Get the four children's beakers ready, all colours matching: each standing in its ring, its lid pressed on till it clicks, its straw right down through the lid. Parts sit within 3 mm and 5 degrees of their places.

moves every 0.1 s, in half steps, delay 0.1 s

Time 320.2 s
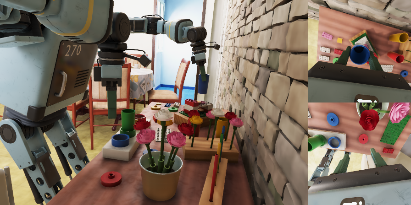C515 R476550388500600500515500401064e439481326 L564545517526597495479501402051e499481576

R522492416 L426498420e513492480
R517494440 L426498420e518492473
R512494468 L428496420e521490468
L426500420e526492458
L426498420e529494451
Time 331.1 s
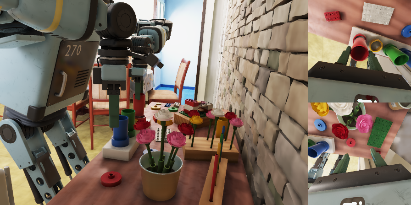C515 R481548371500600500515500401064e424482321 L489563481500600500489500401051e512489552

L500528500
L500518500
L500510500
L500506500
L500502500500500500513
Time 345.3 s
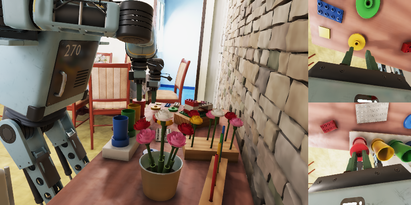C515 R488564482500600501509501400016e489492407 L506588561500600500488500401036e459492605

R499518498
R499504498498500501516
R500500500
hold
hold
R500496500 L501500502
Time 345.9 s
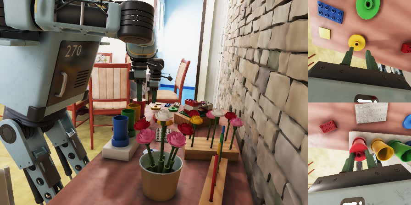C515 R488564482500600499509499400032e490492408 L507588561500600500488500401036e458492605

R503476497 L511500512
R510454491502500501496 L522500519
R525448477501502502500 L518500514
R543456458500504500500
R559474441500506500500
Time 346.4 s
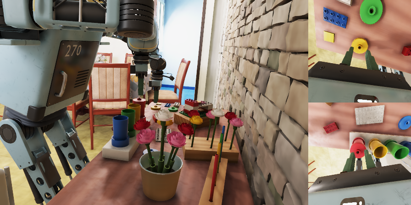C515 R491556479499600500509500400028e490488404 L510587564500600500488500401036e459492605

R568492429500506500500
R571502422500506500500
R570502418500506500500
R567502417500506500500
R563502416498506501500
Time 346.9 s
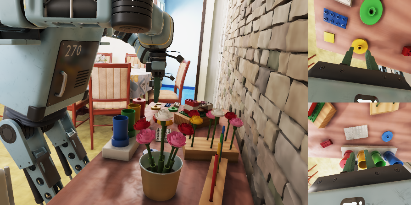C515 R510553458500600501503501400028e488486384 L510587564500600500488500401036e459492605

R561502410498506501500
R557502409500506500500
R555502407499506498500
R552502406499506498500
R547502403500506500500
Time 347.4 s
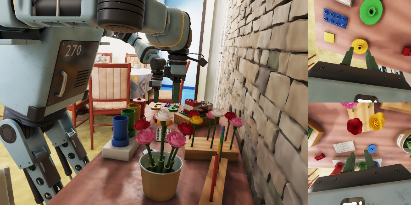C515 R524553437500600500498500400028e484486372 L510587564500600500488500401036e459492605

R543502402500508500500e481496457
R540502401498506501500
R538500399500506500500
R533504396500506500500
R529502397499506498500
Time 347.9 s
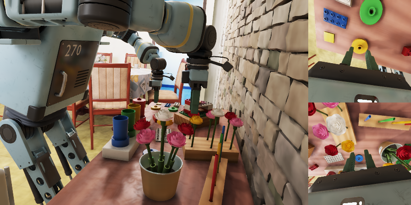C515 R535554410500600501492500400028e479486361 L510587564500600500488500401036e459492605

R525502396498506499500
R523502397498506501500
R519502398500506500500
R514502401500506500500
R510502419500506500500
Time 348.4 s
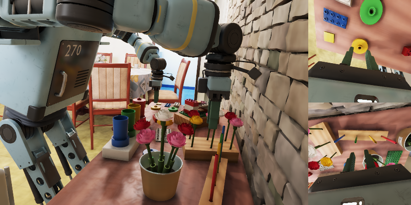C515 R542555380500600500486500401028e472488351 L510587564500600500488500401036e459492605

R506504443
R503502470
hold
R500500500
hold
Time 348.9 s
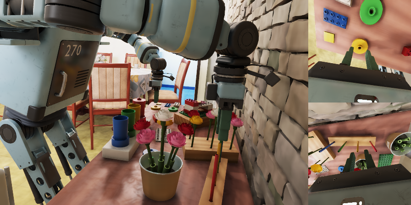C515 R543555369500600501484501401028e470489349 L510587564500600500488500401036e459492605

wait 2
L500510500
L500522500
L498530501
L498530501
L500524500
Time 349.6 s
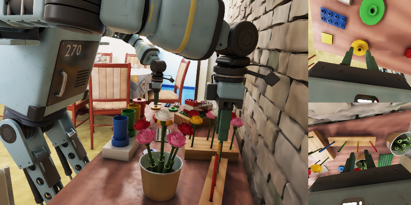C515 R543555369500600500484500401028e470489349 L510591564500600500488500401036e461492604

L500516500
hold
L500502500
hold
L500500500500500500477
hold
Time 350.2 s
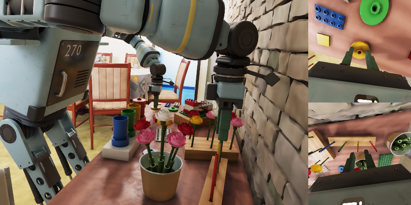C515 R543555369500600500484500401028e470489349 L510595564500600500488500401036e463493603

hold
hold
L500500500500500500494
hold
L500486500
L499464498
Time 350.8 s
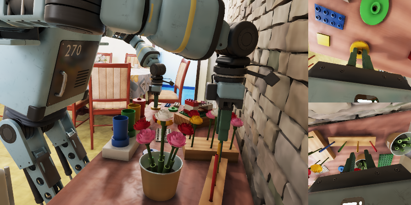C515 R543555369500600500484500401028e470489349 L510595564500600500488500401016e463493603

L499444490
L496434476498500501500
L490436453
L485444427498500501500
L481452412496500501500
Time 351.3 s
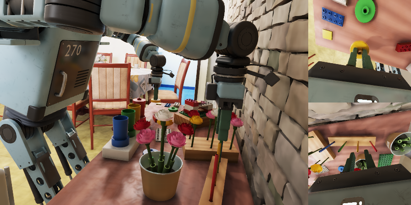C515 R543555369500600500484500401028e470489349 L508581558500600499488499401016e458491605

L480456408
L480456406496500501500
L481456404496500501500
L482456406496500501500
L480456406496500501500
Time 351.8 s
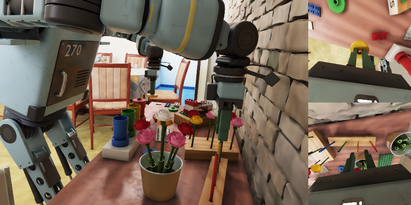C515 R543555369500600500484500401028e471489349 L503569534500600497488497401016e469490601

L480456406
L480456406496500501500
L479458404496500501500
L481462404496500501500e580480426
L481468404496500499500e577478416
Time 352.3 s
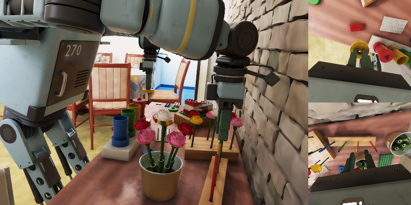C515 R543555369500600500484500401028e471489349 L498557508499600494489494401016e490488587

L480476400496500499500e573484407
L478482398496500501500e567492400
L480482398496500501500e559492394
L479494404496500501500e548500399
L482508416496500499500e534508409
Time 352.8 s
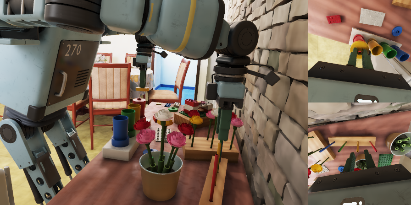C515 R543555369500600500484500401028e471489349 L492550481499600490489490401016e509484561

L486522431e524516426
L490534453e516524448
L495530472498500501500e509522471
L497516490e502510491
hold
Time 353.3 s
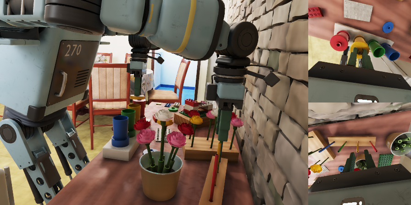C515 R543555369500600500484500401028e470489349 L488556464498599488489488401016e515488542

hold
hold
hold
L491512496
L480526493
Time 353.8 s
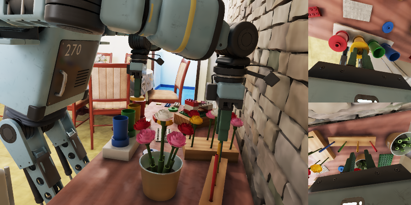C515 R543555369500600500484500401028e470489349 L488556465499599488489488401016e515488543

L483528492
L495520495
L499514496502500499500
L498508494506500498500
L500504494512500499500
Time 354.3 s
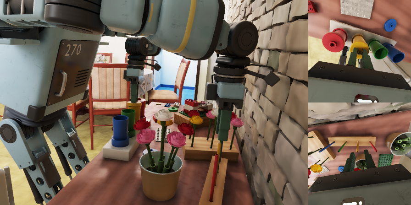C515 R543555369500600500484500401028e470489349 L485562463499599489489489401016e515492539

L501506496514500498500
L500510500514500498500
L501512502510500499500
L501520502
L501528502502500499500
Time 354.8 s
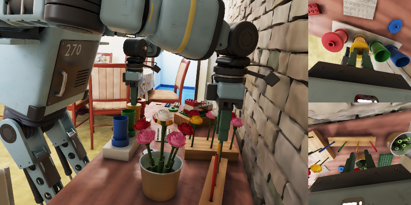C515 R543555369500600500484500401028e470489349 L485564462500600499489499401016e516492531

L501534502
L501540504
hold
hold
hold
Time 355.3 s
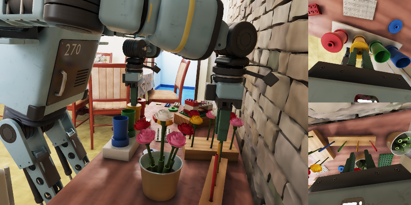C515 R543555370500600500484500401028e471489349 L485564462501600499488500401016e516493531

hold
L499520504e501504498
L499504504501500502516
L499500504
L501500502
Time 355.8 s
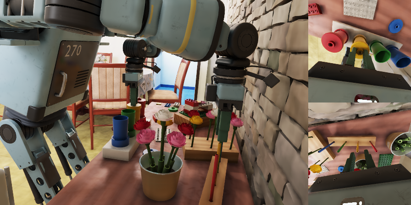C515 R543556369500600500484500401028e471489349 L485564462500600500488500401029e517492531

hold
L500496500
L503474505
L507452513500500500504
L517446533
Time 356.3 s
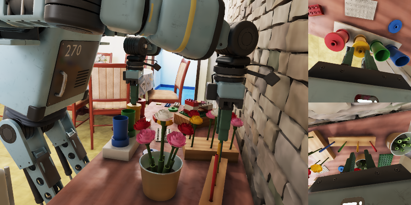C515 R543555369500600500484500401028e470489349 L486560463500600500488500401032e516490532

L527456557
L537482579
L544504592e468494609
L546516598e459500614
L548518599e449504612
